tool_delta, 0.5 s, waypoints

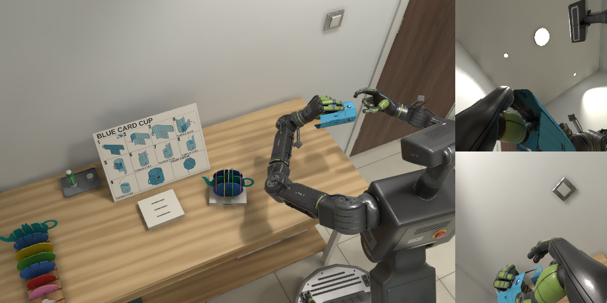R 549 1279 1257, -96 -2 -28, -28 -13 95, 62, tips 15 8 125, 24 85 125, 7 85 125, -10 40 66, -21 39 59. L 463 1283 1231, 99 -9 13, 7 98 19, 0, tips 15 -42 124, 24 -51 126, 6 -51 125, -10 -43 56, -22 -42 51. Base. Camera 1643, 3 79 62, 100 -3 0

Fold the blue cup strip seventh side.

R485507499497498530466t500519500i500484500m500484500r500500500l500500500 L498487502499502518500t506464480i495519491m498515491r500500500l500500500 B500500499
